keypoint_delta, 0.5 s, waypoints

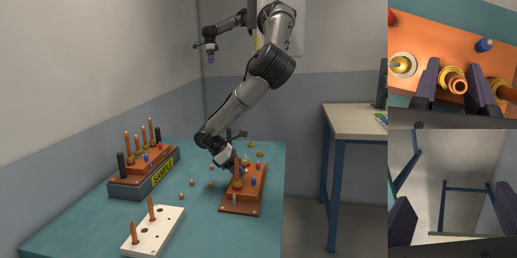R 102 106 1740, 0 100 0, 7 0 100, 94. L 130 441 868, 63 77 -13, -21 0 -98, 31. Base. Camera 519, -2 30 95, 100 8 0

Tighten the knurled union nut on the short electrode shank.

R500500500 L545500554386500425438500358 B500500500
